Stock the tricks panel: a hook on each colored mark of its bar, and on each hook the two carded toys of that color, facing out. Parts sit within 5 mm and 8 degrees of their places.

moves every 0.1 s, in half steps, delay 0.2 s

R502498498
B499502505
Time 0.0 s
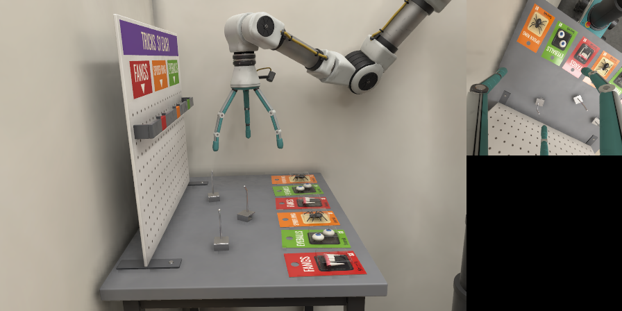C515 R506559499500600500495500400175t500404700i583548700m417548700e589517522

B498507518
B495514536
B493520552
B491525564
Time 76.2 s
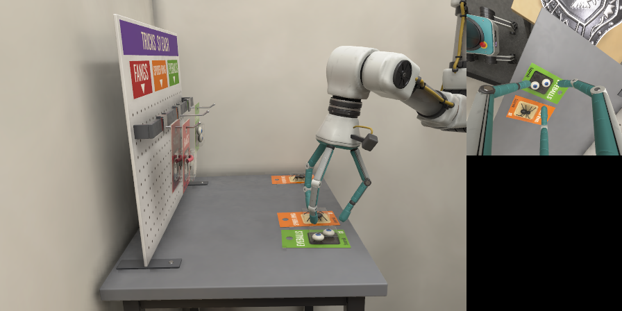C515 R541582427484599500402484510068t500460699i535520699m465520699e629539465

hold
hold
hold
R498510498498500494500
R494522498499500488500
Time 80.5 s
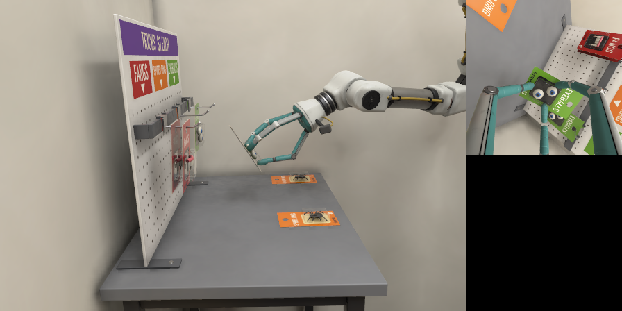C515 R507560485411544488455411506053t500469699i529517699m471517699e662532499

R464478558510514551500
R462480553510516551500
R460480551510516551500
R458482547509516547500
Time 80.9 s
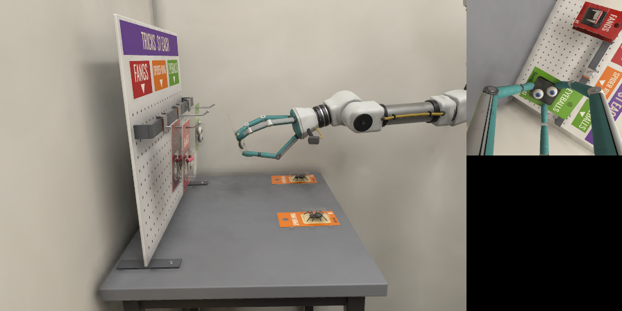C515 R500556496402519496481402504053t500469699i529517699m471517699e661535487

R457482541507514541500
R464486529504512528500
R477490516503508518500
hold
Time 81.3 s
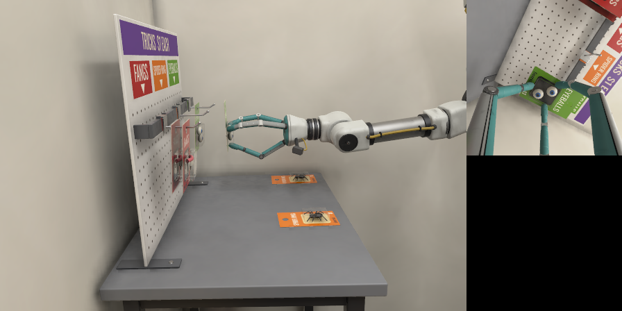C515 R494552502400498503502400501053t500469699i529517699m471517699e655537478

hold
Rt500504500i489496498m511497498
hold
hold
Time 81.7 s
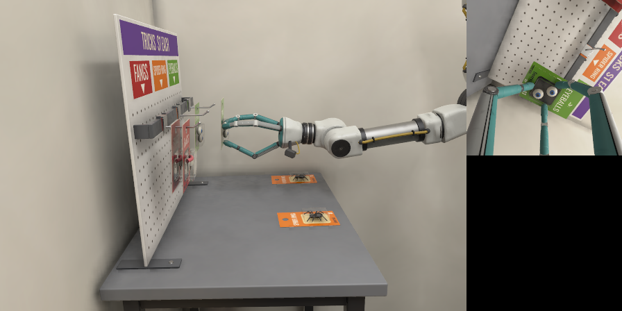C515 R492551504400492506508400500053t500469699i529517699m471517699e650538475

R484498499
R468498500
R456502501500498500500
R454506501
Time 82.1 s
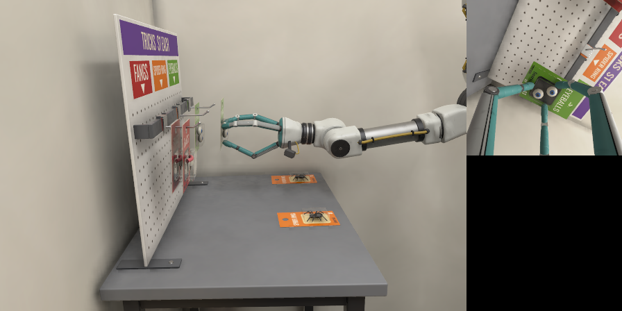C515 R491551504400492506508400500053t500468699i529517699m471517699e649538475

R452508501
R454508501
R464508501
R478510500
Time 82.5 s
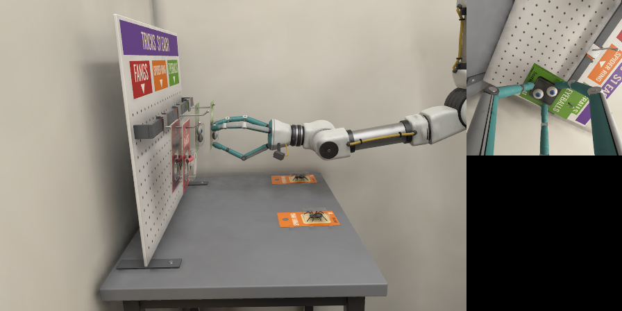C515 R483552504400492505508400500053t500469699i529517699m471517699e643539476

Ri489497498
hold
hold
Rm510496498
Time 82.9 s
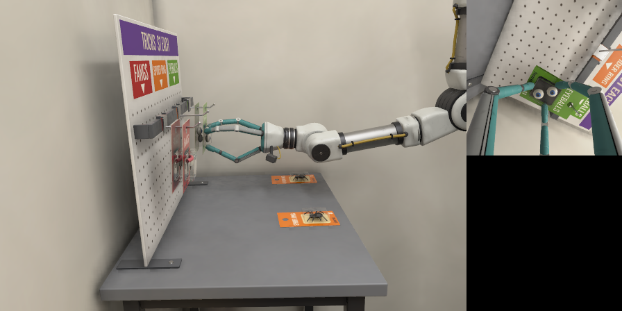C515 R479554505400492505508400500053t500469699i529518699m471518699e637539476

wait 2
Rt500501500i495498499m505498499
Rt500499500i500500501m501500500
Ri501500500m499500500
Rt500498500i501501500m499501500
R502498498t500498500i501501499m498501500
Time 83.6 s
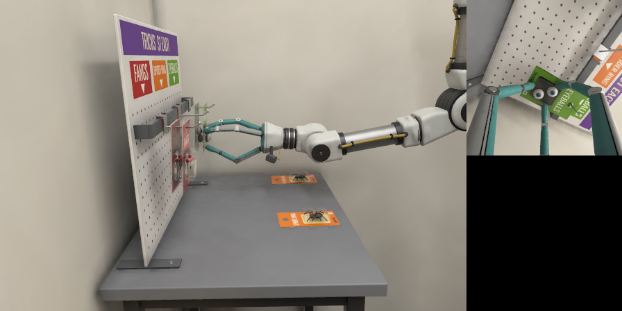C515 R479554504400492505508400500055t500469699i530518700m470518699e637539476

Rt500497500i502501500m498501500
Rt500490500i507503500m493504500
Rt500490500m494503500
hold
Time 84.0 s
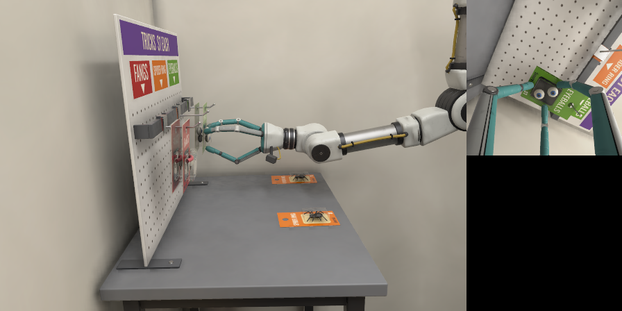C515 R479555504400492505508400500061t500466699i532520699m468520699e637539476

hold
Rm499500500
hold
R516500499500500498500
R540508499503502492500
R560520500507504482500
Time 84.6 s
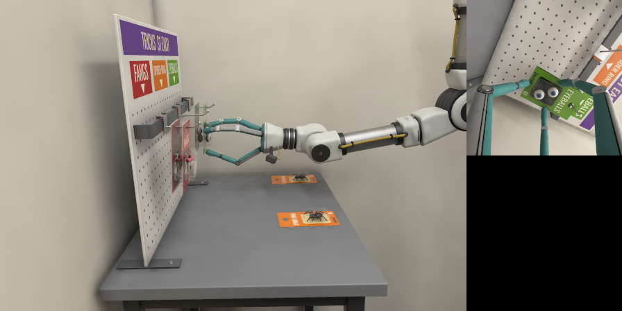C515 R479555504400493505507400500075t500457699i538522699m462522699e637539476

R570536503512506471500
R562546505519506463500
R550556508521506457500
R540556507521506455500
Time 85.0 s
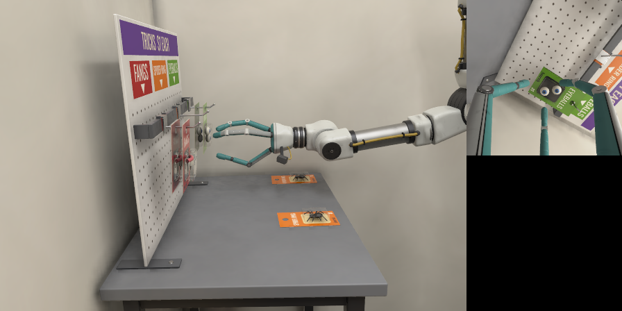C515 R488560505400504507495400495075t500457699i538522699m462522699e646539475

R532550506519506453500
R532544504520506451500
R530534502520506451500
R530524500518508451500
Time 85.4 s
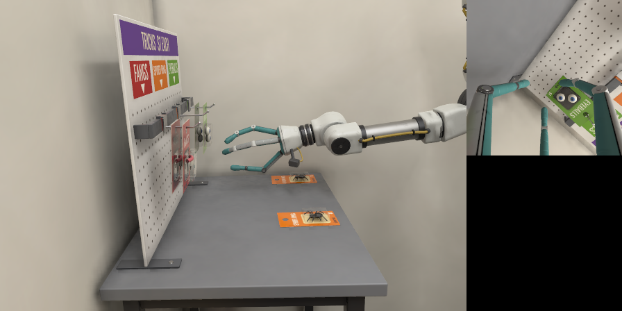C515 R493569506404524511474404486075t500457699i538522699m462522699e650538475

R530516498518510451500
R532508494518510451500
R533502492518510451500
R535494492518510451500
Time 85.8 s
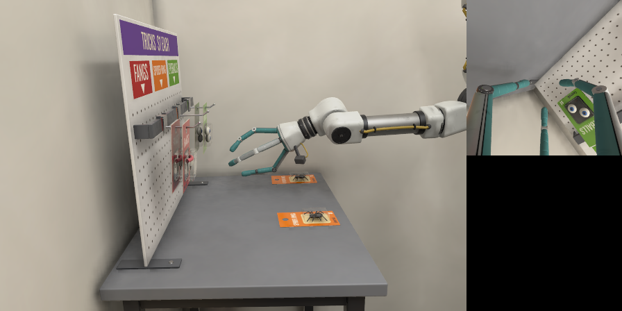C515 R499575507415549520448418477075t500457699i538522699m462522699e650538476

R535490492516510451500
R540488495514508451500
R548488501512504451500
R559490510508498448500
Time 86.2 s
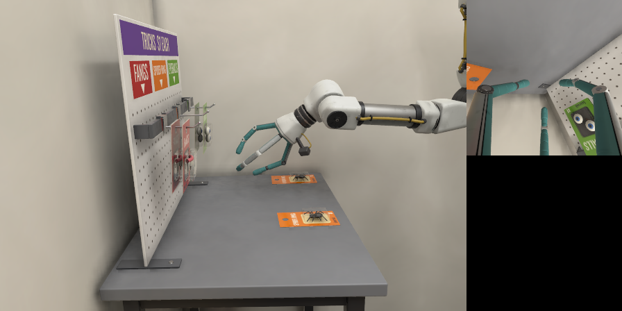C515 R504576507429564528430434474075t500457699i538522699m462522699e646539476

R571494519504492448500
R578498530498488450500
R585502538492484451500
R591506545485482453500
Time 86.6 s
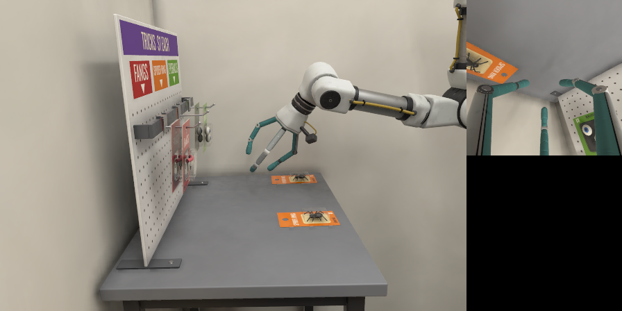C515 R516576509450581530414458470075t500457699i538522699m462522699e640539480

R595508551481480455500
R598510555477478458500
R598512557475478460500
R594512555472480466500
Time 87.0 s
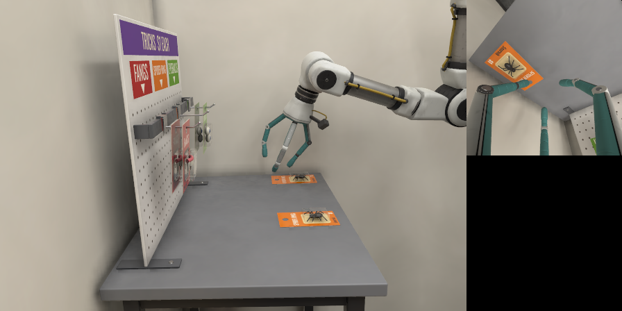C515 R529579515466592520410475465075t500457699i538522699m462522699e640538487

R583510550474484470500
R562506537480488478500
hold
R519500509
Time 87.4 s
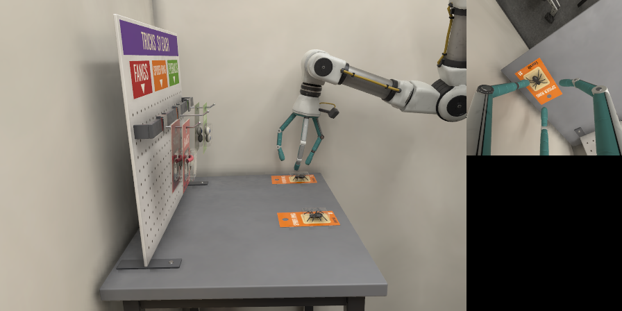C515 R544581524483599503411486457075t500457699i538522699m462522699e642536499

hold
hold
hold
hold
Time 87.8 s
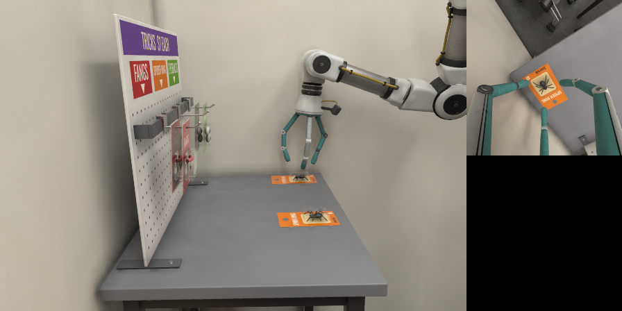C515 R547582525486599501411488456075t500457699i538522699m462522699e642535500

R496510500500500494500
R490522499499500488500
R488538501499500484500
R488546501499500480500
R492548499499500482500
R496540500499500486500
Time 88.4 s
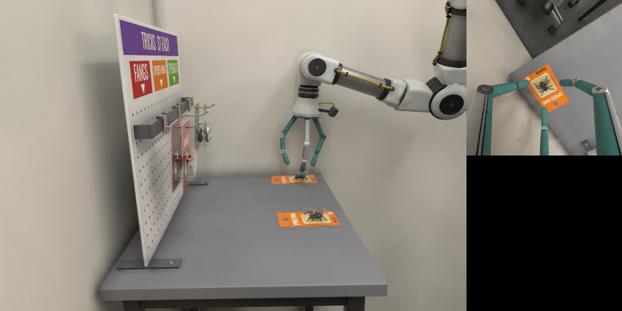C515 R546586525492600500410493456075t500457699i538522699m462522699e637535502

R500528498
R500514500500500496500
R502504498
hold
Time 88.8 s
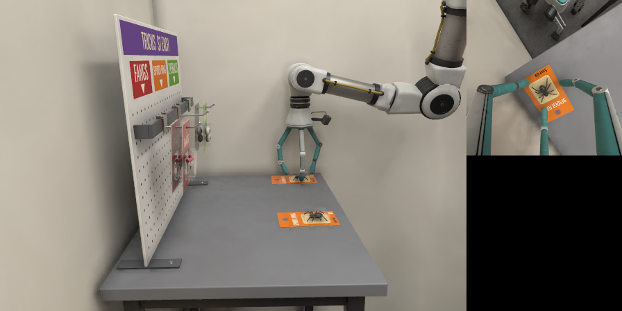C515 R545592525499600500410499456075t500457699i538522699m462522699e633535502

hold
Rt500503500i498498500m502498500
Rt500508500i493496500m507496500
Rt500512500i490494500m510494500
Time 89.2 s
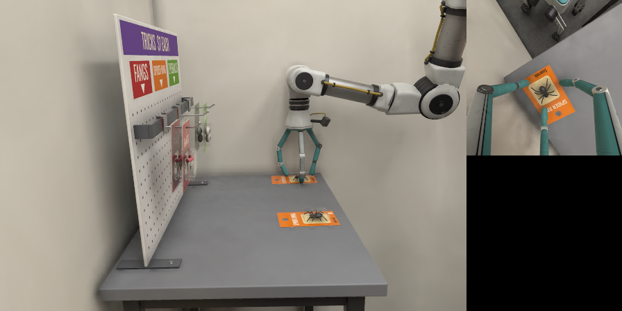C515 R545593525500600500410500456074t500457699i538522699m462522699e633535502

Rt500511500i490494500m510494500
Rt500502499i498499499m503496499
Rt500504498i496498498m508491497
R500494498t500505498
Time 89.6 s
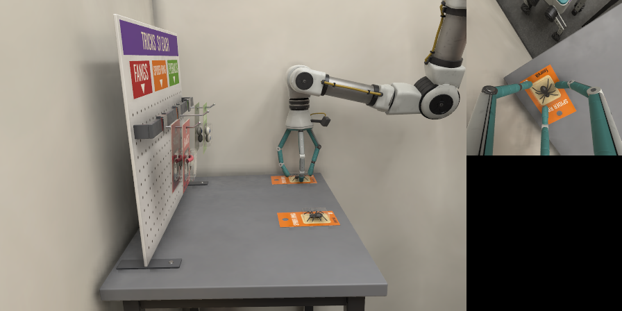C515 R545592525500600500410500456060t500464700i528516700m467522700e633535502

R497480490503500508500t500509499i494497499m509491498
R492462477507500519500i495498500
R481452455514502529500
R469448434521504536500
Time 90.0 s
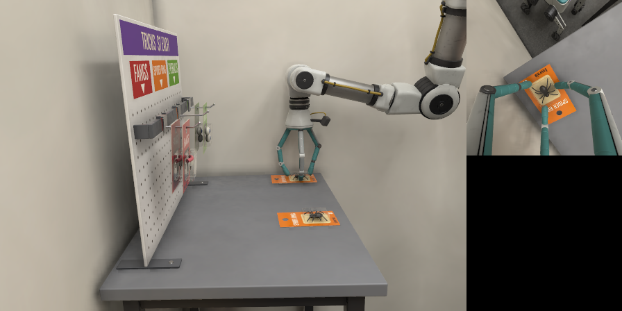C515 R545591525499600501410499456059t500463699i527516698m467520699e633535502

R458452415527508538500
R449458406529510540500i496497499m509490499
R445464402529510542500
R445468402529512542500
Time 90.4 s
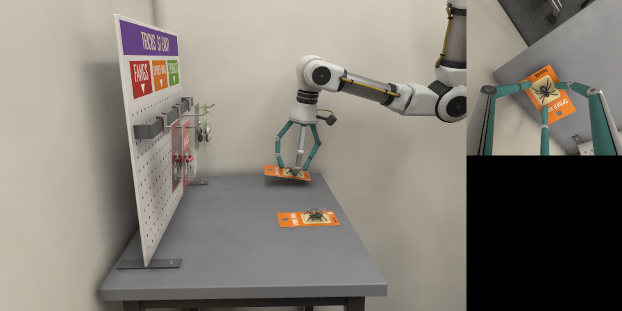C515 R539584516481598512410488458059t500463699i527516699m467521699e639536496

R449472406527512544500
R452474412525512546500
R457476425521508548500m509489498
R465480435516506549500
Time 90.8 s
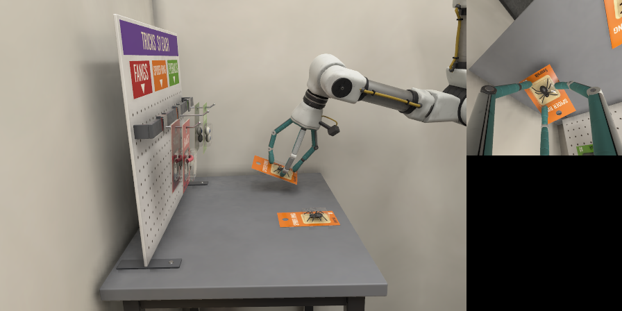C515 R529579503462588527412474461059t500463699i527516699m467520700e644538485

R472482448512504551500
R479484458508500553500
R484486471506496553500
R487486479504494554500
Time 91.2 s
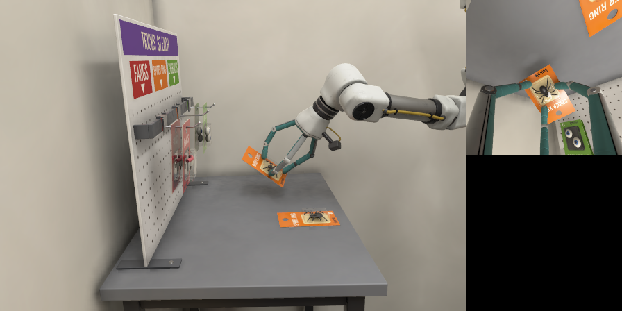C515 R522575494442573537419456461059t500463699i527516699m467520700e651538477

R487486483502492552500i497498499
R485484481500488552500
R478478474500486552500
R470472468500482552500
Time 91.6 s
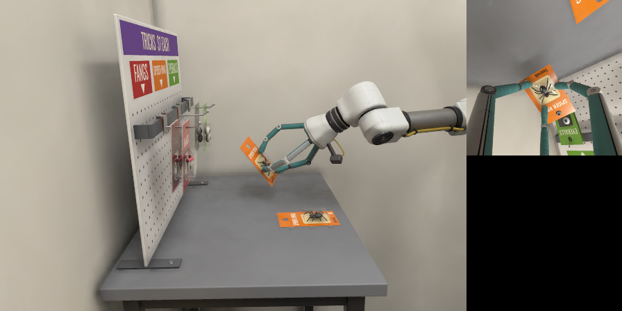C515 R518572490422551536437434458059t500463699i527516699m467520700e663535474

R459466459500480550500
R450464448499478548500
R440458439499474546500
R431452433497472544500
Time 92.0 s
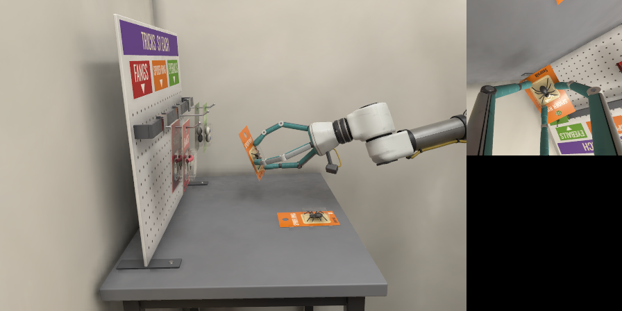C515 R512566486410531530458422454059t500463699i527516699m467520700e667534472

R421446430499470544500
R417442432499470542500
R420448440501474538500
R429456453502478530500
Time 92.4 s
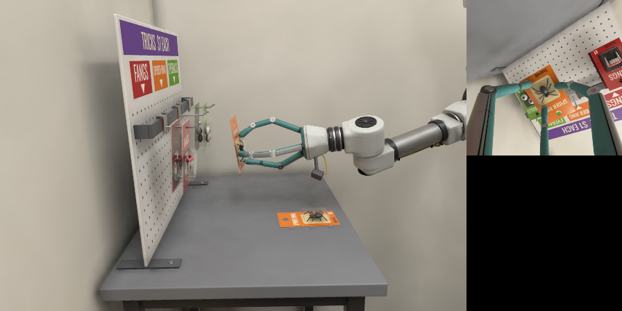C515 R501558475402509517483414451059t500463699i527516699m467520700e659536485

R452470468i498498500
R473482482501492510500
hold
R500494496500498502500
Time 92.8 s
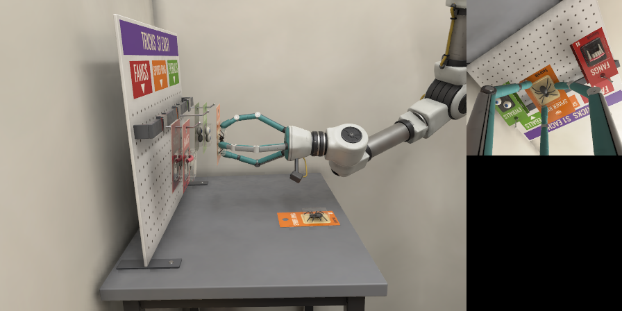C515 R490551468400494507502414450059t500463699i527516699m467520700e642535500

hold
hold
R486498499
R470500500500500502500
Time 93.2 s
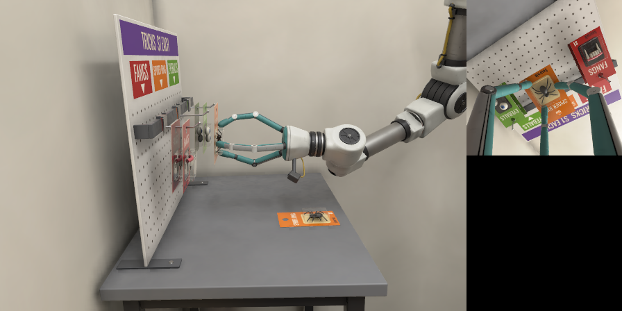C515 R489550467400493506503414450059t500463699i527516699m467520700e640535501

R460504501
R458508501
R454510503
R448508502
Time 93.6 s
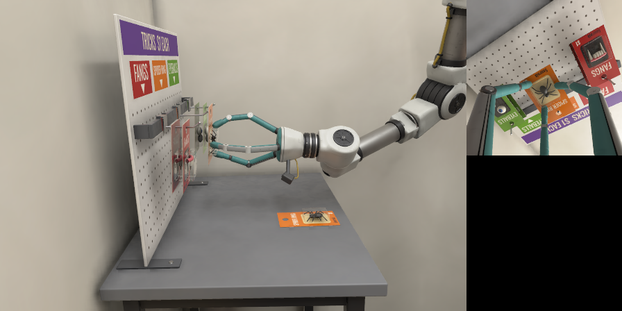C515 R484551467400492506504413450059t500463699i527516699m467520700e635535501

R442506502
R442504502
R458504501
R478506500
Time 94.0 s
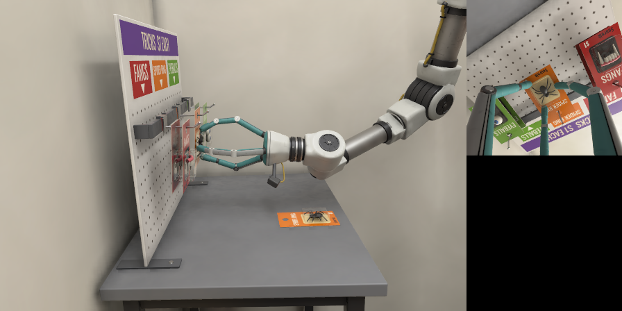C515 R476553467401492506504414450059t500463699i527516699m467520700e626535500

hold
R500502498
R502500498
hold
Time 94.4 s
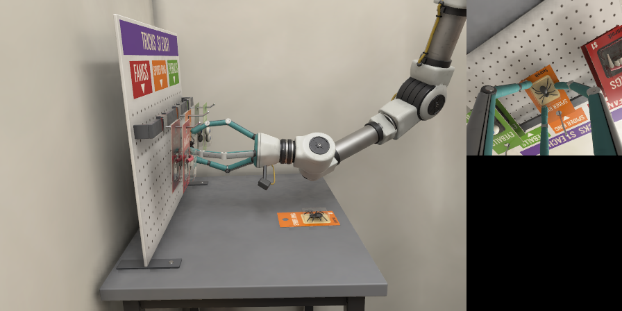C515 R473554468400492506504414450059t500463699i527516699m467520700e623535500

hold
Rt500504500i499499500m505495499
Rt500499500i500499500m501500500
Ri501500500m499500500
Rt500498500i502501500m499500500
Rt500498500i502502500m499500500
Rt500497500i503502500m498500500
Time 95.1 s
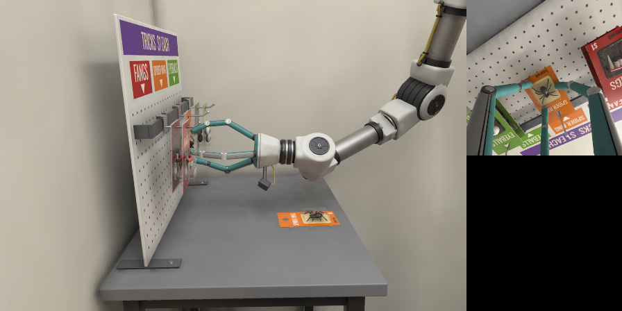C515 R472554468400492506504414450062t500462700i528516699m465522700e623535500

Rt500492500i511506500m493503499
Rm492503499
Rm495502499
Rt500499500m501499500
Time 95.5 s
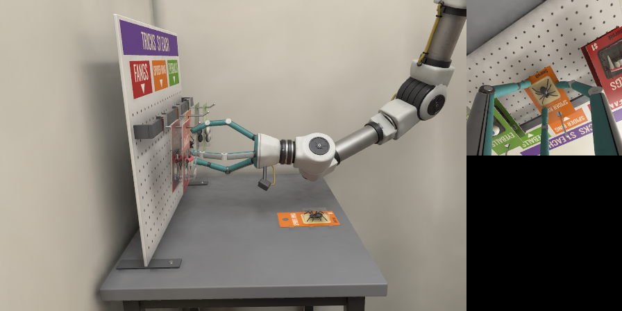C515 R472554468400492506504414450070t500458700i532519699m462523700e623535500

hold
hold
R518500497498500500500m501499500e516502497
R546502495492500497500
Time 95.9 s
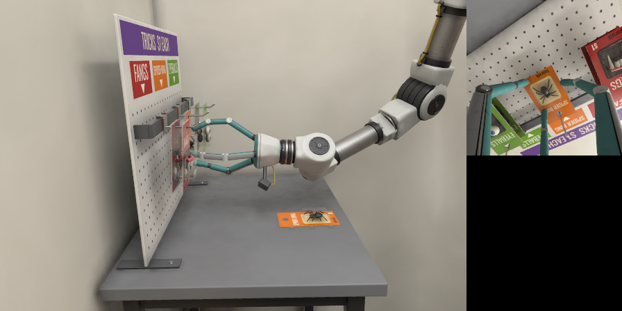C515 R472554468400492506504414450080t500454700i539523699m459524700e623535500

R581510492485502491500
R607516490473506484500
R617522488464508477500
R615528488458510475500
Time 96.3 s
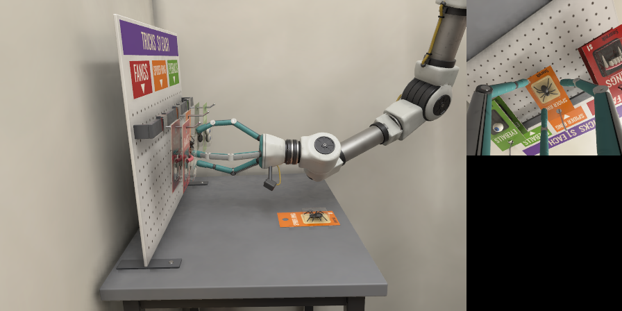C515 R477555467400494506503412453080t500454700i539523699m460523699e628535499

R607530490456512473500e626502417
R599532489458512471500e622496393
R589532488462510467500e612492364
R577528490466508465500e592486370
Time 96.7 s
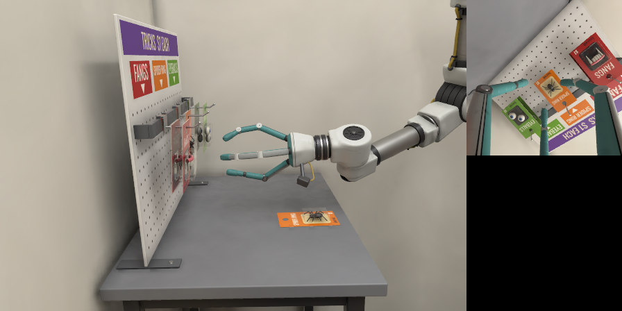C515 R494560466401509510489405471080t500454700i539523699m460523699e648537491

R567524491471504464500e563486428
R559526488475500460500e533490510
R553532486477496456500e506494577
R547538481478492450500
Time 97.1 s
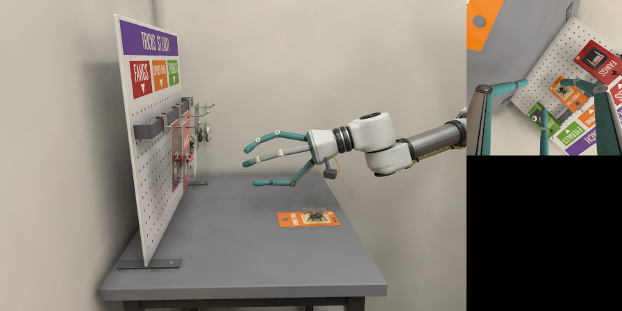C515 R507566465405528511471405491080t500454700i539523699m460523699e664535473

R544538479478490446500
R542534477480490444500
R540528475484490445500
R542522475488492445500
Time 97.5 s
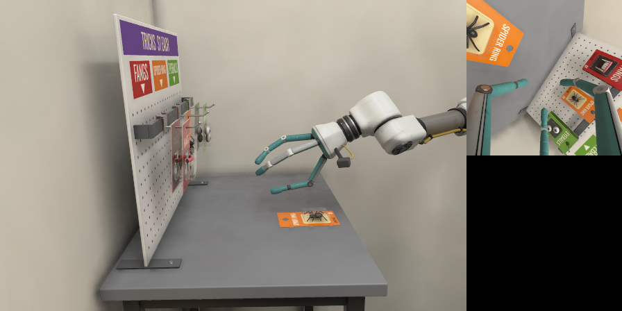C515 R516573463415553503447415502080t500454700i539523699m460523699e662534489

R544516473490496445500
R548512473492498443500
R550510474496500444500
R554506474500500442500
